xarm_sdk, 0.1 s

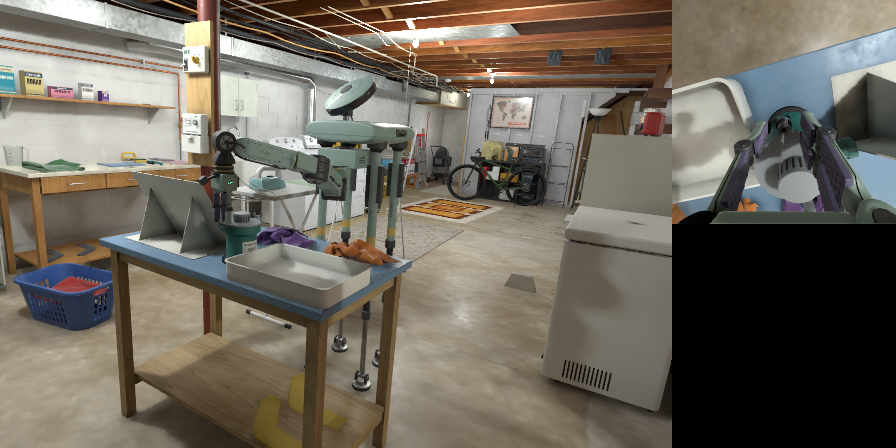R 869 -23 166, 0 0 -100, -28 -96 0, 41. Base. Camera 1850 999 478, -83 -50 -22, -53 85 5
arm.set_servo_cartesian([869.1, -23.1, 166.0, 180.0, 0.1, -16.5])
arm.set_gripper_position(292)
base.move(0.0, 0.0, 0.0)

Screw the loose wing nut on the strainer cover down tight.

arm.set_servo_cartesian([877.0, -32.2, 167.0, 180.0, 0.1, -14.0])
base.move(-0.1, 0.2, 0.0)
